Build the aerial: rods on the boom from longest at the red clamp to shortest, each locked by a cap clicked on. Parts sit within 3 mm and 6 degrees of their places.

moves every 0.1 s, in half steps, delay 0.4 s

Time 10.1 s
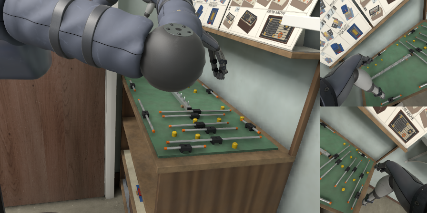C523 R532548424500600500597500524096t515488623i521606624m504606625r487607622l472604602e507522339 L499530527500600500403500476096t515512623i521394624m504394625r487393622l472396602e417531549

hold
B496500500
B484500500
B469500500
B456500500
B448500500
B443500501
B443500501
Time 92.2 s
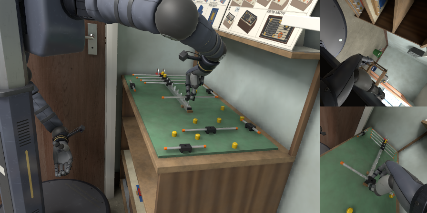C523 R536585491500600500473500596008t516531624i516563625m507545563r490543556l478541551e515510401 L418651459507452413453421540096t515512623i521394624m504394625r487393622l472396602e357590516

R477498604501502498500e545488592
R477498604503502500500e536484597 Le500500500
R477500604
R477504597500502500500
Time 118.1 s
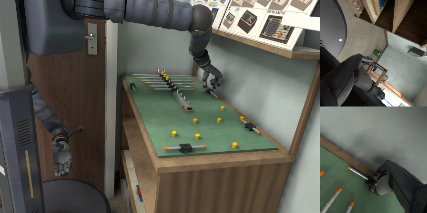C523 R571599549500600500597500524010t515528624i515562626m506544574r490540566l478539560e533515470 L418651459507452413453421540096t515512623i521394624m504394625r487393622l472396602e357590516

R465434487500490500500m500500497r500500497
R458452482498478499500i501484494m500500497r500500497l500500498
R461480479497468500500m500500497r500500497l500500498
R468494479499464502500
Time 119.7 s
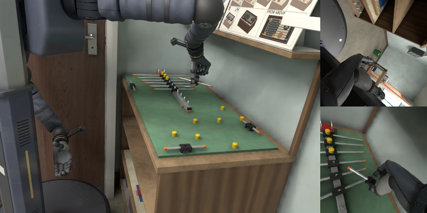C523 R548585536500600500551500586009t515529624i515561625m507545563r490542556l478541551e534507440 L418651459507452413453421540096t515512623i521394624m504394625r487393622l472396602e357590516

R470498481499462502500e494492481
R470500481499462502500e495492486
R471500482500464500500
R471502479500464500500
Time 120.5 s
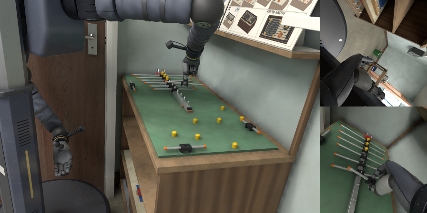C523 R534585527500600500494500600009t515529624i515561625m507545563r490543556l478542551e531506430 L418651459507452413453421540096t515512623i521394624m504394625r487393622l472396602e357590516

R494520495
R498514499500498500500
hold
hold
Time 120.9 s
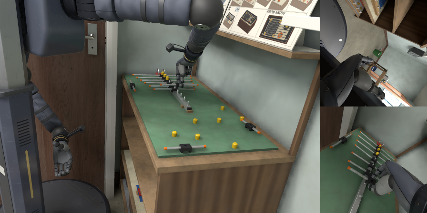C523 R529588524500600500476500597009t515529624i515561625m507545563r490543556l478542551e531507429 L418651459507452413453421540096t515512623i521394624m504394625r487393622l472396602e357590516

hold
hold
hold
hold
R499498502
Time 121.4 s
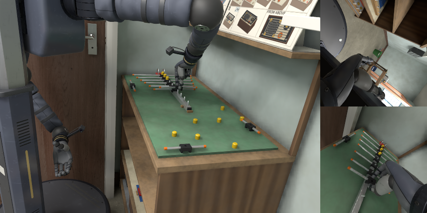C523 R529589524500600500475500597009t515529624i515561625m507545563r490543556l478542551e531508430 L418651459507452413453421540096t515512623i521394624m504394625r487393622l472396602e357590516

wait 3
R500500500
R500502500500502497500
R499504502498502496500
R499506502
R500508500
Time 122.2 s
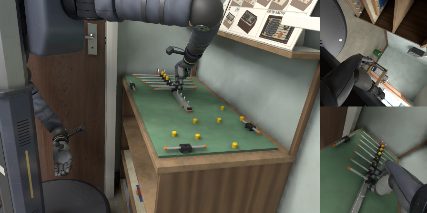C523 R529589524500600500476500597009t515529624i515561625m507545563r490543556l478542551e531508430 L418651459507452413453421540096t515512623i521394624m504394625r487393622l472396602e357590516

R501510498
R500510500
R498510499
R500510500
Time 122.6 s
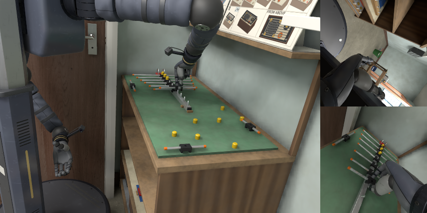C523 R529591524501600499476501597009t515529624i515561625m507545563r490543556l478542551e532508430 L418651459507452413453421540096t515512623i521394624m504394625r487393622l472396602e357590516

R500510500
R500510500
R500510500
R500510500
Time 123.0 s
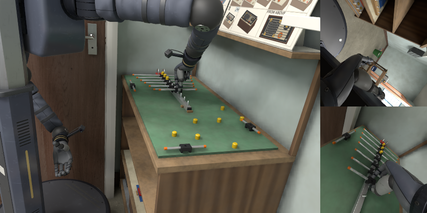C523 R529593524501600499476501597009t515529624i515561625m507545563r490543556l478542551e532508431 L418651459507452413453421540096t515512623i521394624m504394625r487393622l472396602e357590516

R500510500
R500506500
R500502500
hold
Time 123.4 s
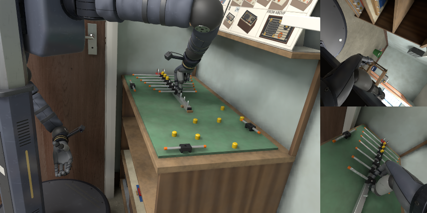C523 R529595524501600499476501597009t515529624i515561625m507545563r490543556l478542551e532509432 L418651459507452413453421540096t515512623i521394624m504394625r487393622l472396602e357590516

hold
R500500500t501508498i501492498
R500498500t500501500i500499500
Rt500499500i500501500
Rt500497500i500502500
R500494500t500496500i500503500
R500488500t500493500i500509500m500500502r500499502l500499501
R499476502t500496500m500497504r500497503l501498505
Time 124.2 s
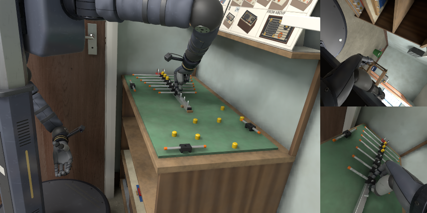C523 R529596524501600499476501597011t515528624i515563626m507545563r490543556l478542551e532509432 L418651459507452413453421540096t515512623i521394624m504394625r487393622l472396602e357590516

R496464502500498500500m500499506r500498506l500499504
R485458504500488500500m500500506r500499504l501498504
R473460510500478500500m500500506l501499504
R462476515500470500500m500500505r500500502l501499504
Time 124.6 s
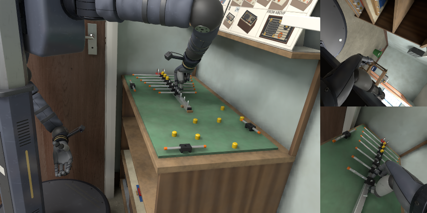C523 R530593524501600499476501597020t515522624i515570626m507544565r490542557l478541552e532509431 L418651459507452413453421540096t515512623i521394624m504394625r487393622l472396602e357590516

R458490517499466502500m500500504r500500502
R458498517499464502500r500500502
R458500517500462500500r500500502l500500501
R456500517502462501500r500500502e508498540
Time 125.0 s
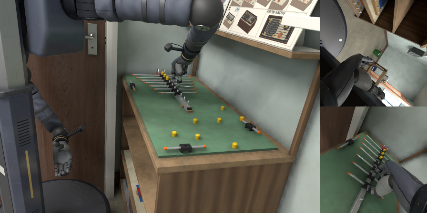C523 R524585526502600500463501593021t515522624i515572626m507543572r490541562l479539558e532507431 L418651459507452413453421540096t515512623i521394624m504394625r487393622l472396602e357590516

R456500517500464503500r500500502
R458500517500464500500
R458500517500464500500
R457500516500464500500
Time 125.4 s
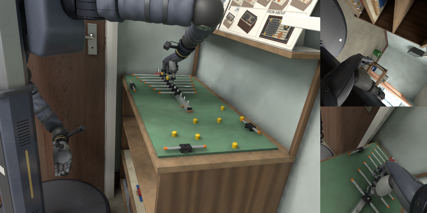C523 R515585530501600500438501579021t515522624i515572626m507544574r490540565l478539559e534508439 L418651459507452413453421540096t515512623i521394624m504394625r487393622l472396602e357590516

R457500516499464502500
R457500518499464502500e503502551
R457500518500464500500e500500554
R458500517500464500500e497500555
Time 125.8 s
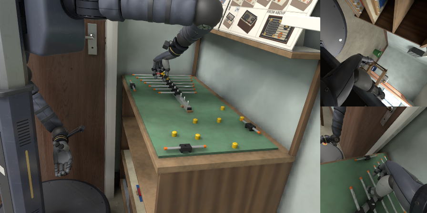C523 R504585534501600500417501556021t515522624i515572626m507544574r490540566l478539559e535509449 L418651459507452413453421540096t515512623i521394624m504394625r487393622l472396602e357590516

R458498517500464500500
R457500516500464500500
R456500517499464502500
R457500518499464502500
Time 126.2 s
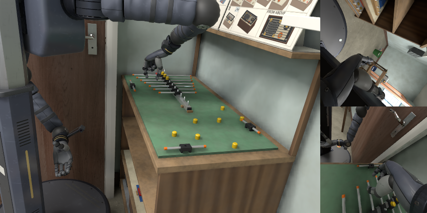C523 R495585538501600500405501531021t515522624i515572626m507544574r490540566l478539559e535509460 L418651459507452413453421540096t515512623i521394624m504394625r487393622l472396602e357590516

R458500517500462500500
R457500516500462500500e484500560
R457504516500464500500
R464516516500470500500
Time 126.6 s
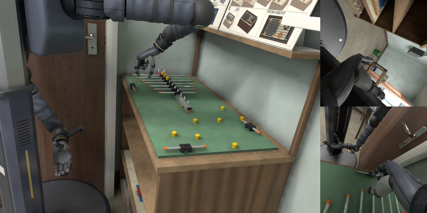C523 R487585541500600500400500508021t515522624i515572626m507544574r490540566l478539559e533511472 L418651459507452413453421540096t515512623i521394624m504394625r487393622l472396602e357590516

R472528512500476500500
R485530504
R494526501500496500500
R500516500
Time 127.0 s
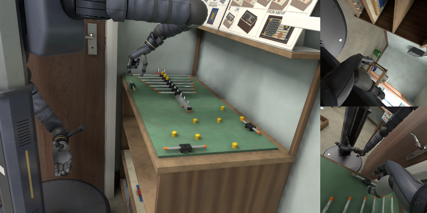C523 R477588545500600500402500479021t515522624i515572626m507544574r490540566l478539559e529512485 L418651459507452413453421540096t515512623i521394624m504394625r487393622l472396602e357590516

hold
hold
hold
R501518498502502501500t500505500i500495500
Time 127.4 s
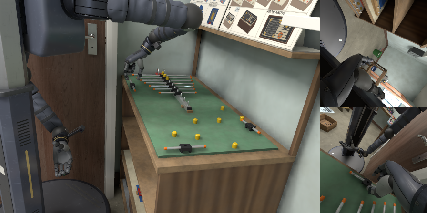C523 R476592545500600500403500475021t515522624i515572626m507544574r490540566l478539559e528516489 L418651459507452413453421540096t515512623i521394624m504394625r487393622l472396602e357590516

R501534496e498514499
R501534496t500505500i500495500
R500522500t500504500i500495500
R500512500t500504500i500495500
Rt500504500i500494500
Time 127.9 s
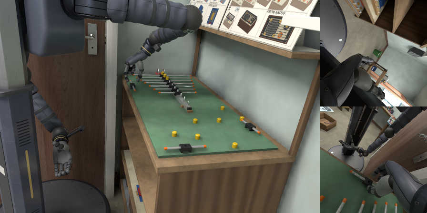C523 R476596545500600500403500476016t515525624i515569626m507544574r490540566l478539559e528517488 L418651459507452413453421540096t515512623i521394624m504394625r487393622l472396602e357590516

Rt500504500i500496500
R500496500t500505498i500494498m500500499
R500484500t501511497i502488496m500500497r500500497l501501498
R501466498500502500500t502516495i503483494
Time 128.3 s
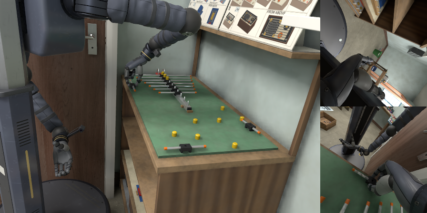C523 R476599545500600500403500476009t515529625i515564626m507544574r490540566l478539559e527519489 L418651459507452413453421540096t515512623i521394624m504394625r487393622l472396602e357590516

R509444494500510500500i503485495m500500497r500500497l501500497
R521436488500518500500t501517495i502484495m500500497r500500497l500500498e519460464
R533452482500526500500m500500497l500500498
R542476476499532502500m500500497r500500497l500500498
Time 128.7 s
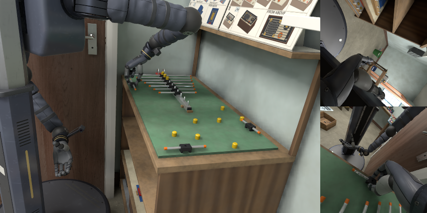C523 R476595545500600500403500476008t515530624i516562625m507544572r490541564l479540558e528517488 L418651459507452413453421540096t515512623i521394624m504394625r487393622l472396602e357590516

R546492474499536502500
R545498476500536500500t502517495i503484494m500500497r500501497l501501498
R543500474500536500500
R543500474500536500500m500500497r500501498l500501498e508492437
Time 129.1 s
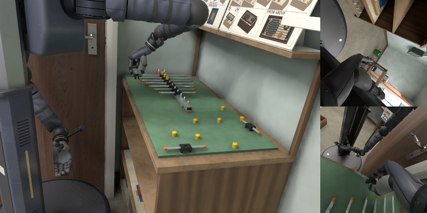C523 R484585540499600500400499498008t515530624i515562626m507544568r490540560l479540555e532511477 L418651459507452413453421540096t515512623i521394624m504394625r487393622l472396602e357590516

R545500476498536499500e506492437
R545500476498536499500m500501498r499501498l500501498e503492441
R546502474500534500500e501494441
R545500476500534500500
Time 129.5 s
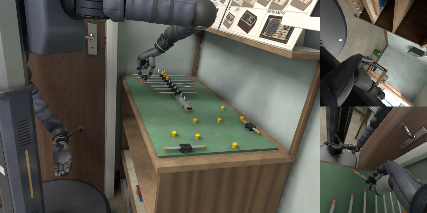C523 R494585535500600500403499525008t515530624i516562625m507544565r490541558l479541553e535510462 L418651459507452413453421540096t515512623i521394624m504394625r487393622l472396602e357590516

R545500476500536500500
R543498474500536500500
R544500473500536500500
R545500476500536500500
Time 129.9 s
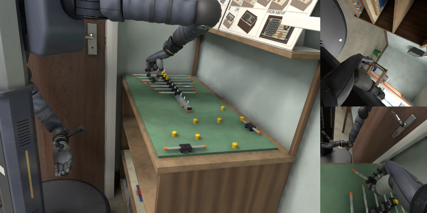C523 R503585530500600500412500547008t515530624i516562625m507545563r490542556l478542551e535509449 L418651459507452413453421540096t515512623i521394624m504394625r487393622l472396602e357590516

R545500476500536500500
R545500476498536499500
R543500474498536499500
R543500474500536500500
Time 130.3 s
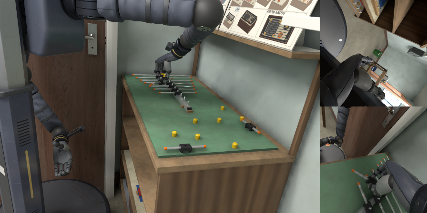C523 R514585524499600500430499572008t515530624i516562625m507545563r490542556l478542551e533509436 L418651459507452413453421540096t515512623i521394624m504394625r487393622l472396602e357590516

R545500476500536500500
R545502476501534498500
R541506478501532498500
R534512480498528499500
